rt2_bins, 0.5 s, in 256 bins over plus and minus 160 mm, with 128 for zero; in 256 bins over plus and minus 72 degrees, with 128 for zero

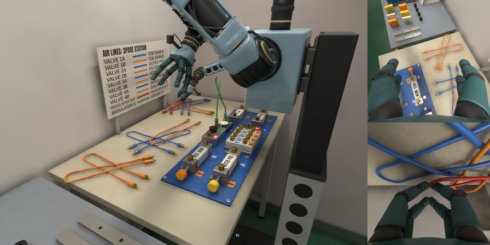R 677 -428 41, 62 0 -79, 0 100 0, 1, tips 18 -7 132, 19 11 132, -19 4 132, -19 -5 132. L 346 201 314, 22 60 -77, 94 -35 0, 112, tips 19 66 131, 19 -66 131, -19 -66 131, -19 66 131. Base. Camera -71 815 495, 46 -79 -40, -86 -50 -2

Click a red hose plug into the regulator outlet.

0 122 87 148 128 128 128 255 128 128 128 128 128 128 128 128 128 128 128 128 128 128 128 128 128 128 0 128 128 128 128 128 128 128 128 128 128 128 128 128 128 128
